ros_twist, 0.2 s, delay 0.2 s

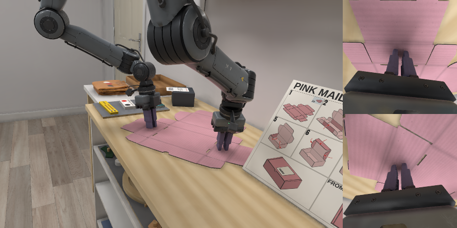R 439 -90 17, 8 18 -98, -93 37 0, 13. L 283 160 18, 9 -20 -98, 92 38 0, 13. Base. Camera -92 -693 402, 45 83 -34, 89 -46 6

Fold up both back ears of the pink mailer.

right_twist: {linear: {x: -0.043, y: 0.016, z: -0.005}, angular: {x: -0.01, y: -0.02, z: -0.14}}
right_gripper: {position: 0.013}
left_twist: {linear: {x: -0.008, y: 0.039, z: 0.000}, angular: {x: 0.00, y: 0.01, z: -0.14}}
left_gripper: {position: 0.013}
cmd_vel: {linear: {x: 0.000, y: 0.000}, angular: {z: 0.00}}
